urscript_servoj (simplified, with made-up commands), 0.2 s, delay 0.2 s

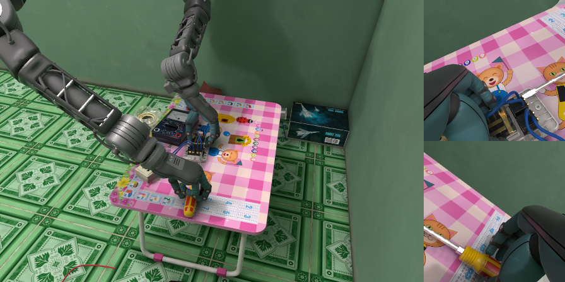R joints 14 54 -45 73 89 -14 -34, 517 -404 320, 13 7 -99, 93 33 15, 31, tips 16 23 125, 24 68 126, 7 69 125, -10 41 62. L joints 37 -14 -88 52 7 -65 107, 424 -203 321, -9 -25 -96, -95 -28 16, 35, tips 15 -22 124, 21 -71 125, 4 -71 125, -12 -70 121. Torso joints 24. Base. Camera 812 -887 924, -36 71 -61, 88 47 3
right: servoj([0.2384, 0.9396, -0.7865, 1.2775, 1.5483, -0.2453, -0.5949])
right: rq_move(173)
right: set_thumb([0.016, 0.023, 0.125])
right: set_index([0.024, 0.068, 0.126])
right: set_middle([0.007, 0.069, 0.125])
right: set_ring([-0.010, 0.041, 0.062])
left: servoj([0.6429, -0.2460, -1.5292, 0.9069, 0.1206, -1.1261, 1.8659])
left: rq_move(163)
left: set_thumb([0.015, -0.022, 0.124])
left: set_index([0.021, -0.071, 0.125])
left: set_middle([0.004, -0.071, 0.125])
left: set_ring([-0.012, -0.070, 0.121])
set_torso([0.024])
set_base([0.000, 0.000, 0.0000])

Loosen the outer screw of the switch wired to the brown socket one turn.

right: servoj([0.4578, 0.8817, -0.9108, 1.1733, 1.2771, -0.6004, -0.2869])
right: rq_move(164)
right: set_thumb([0.015, 0.022, 0.125])
right: set_index([0.024, 0.071, 0.126])
right: set_middle([0.006, 0.071, 0.126])
right: set_ring([-0.010, 0.040, 0.065])
left: servoj([0.6386, -0.2453, -1.5294, 0.9007, 0.1257, -1.1205, 1.8638])
left: rq_move(203)
left: set_thumb([0.017, -0.059, 0.110])
left: set_index([0.020, -0.052, 0.119])
left: set_middle([0.004, -0.064, 0.123])
left: set_ring([-0.013, -0.065, 0.120])
set_base([0.000, 0.000, 0.0004])
